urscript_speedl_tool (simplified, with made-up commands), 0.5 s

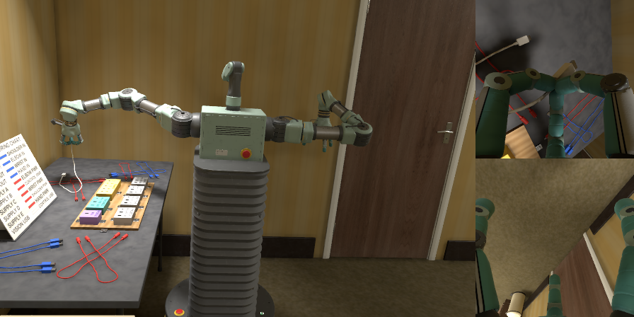R 454 445 1904, 0 100 0, -8 0 100, 142, tips 0 -82 147, 71 41 147, -71 41 147. L -830 530 1929, -22 84 50, -34 -54 77, 2, tips 0 9 129, 9 -2 132, -9 -3 132. Base. Camera 719, 2 27 96, 100 -7 0

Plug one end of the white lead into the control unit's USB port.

right: speedl(in_tool([0.001, 0.001, 0.000, 0.00, 0.00, 0.00]), a=5)
right: rq_move(0)
right: set_thumb([0.000, 0.000, 0.000])
right: set_index([0.000, 0.000, 0.000])
right: set_middle([0.000, 0.000, 0.000])
left: speedl(in_tool([0.001, 0.000, 0.002, 0.00, 0.00, 0.00]), a=5)
left: rq_move(255)
left: set_thumb([0.000, -0.002, 0.000])
left: set_index([-0.002, 0.002, -0.001])
left: set_middle([0.000, 0.000, 0.000])
set_base([-0.002, -0.002, 0.000])
